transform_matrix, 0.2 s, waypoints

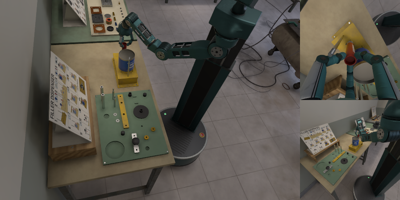R 74 -588 973, 0 1 -100, 42 91 1, 26, tips 0 -20 152, 19 11 152, -19 11 152. Base. Camera 1084 73 1974, -56 -22 -80, -51 85 13
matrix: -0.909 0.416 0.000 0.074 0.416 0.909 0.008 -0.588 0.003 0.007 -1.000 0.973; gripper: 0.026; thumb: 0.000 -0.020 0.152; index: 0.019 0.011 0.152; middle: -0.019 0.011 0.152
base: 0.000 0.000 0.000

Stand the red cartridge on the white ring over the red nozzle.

matrix: -0.909 0.417 0.000 0.073 0.417 0.909 0.007 -0.587 0.003 0.006 -1.000 0.966; gripper: 0.012; thumb: 0.000 -0.009 0.147; index: 0.003 0.001 0.144; middle: -0.004 0.003 0.145
